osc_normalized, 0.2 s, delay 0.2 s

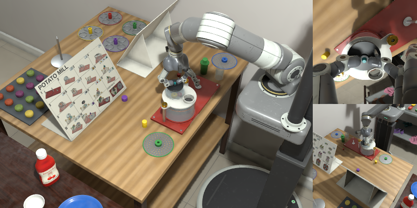R 492 52 160, -1 -2 -100, -63 -78 3, 14, tips 0 -21 158, 30 105 172, 0 17 160, -30 95 176. Camera -149 1188 1373, 38 -58 -72, -84 -55 0

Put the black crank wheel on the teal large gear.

[0.000, 0.000, 0.000, 0.000, 0.000, 0.000, 0.76, 0.000, -0.026, 0.004, 0.000, 0.000, 0.000, 0.000, 0.028, 0.006, 0.000, 0.008, 0.001]
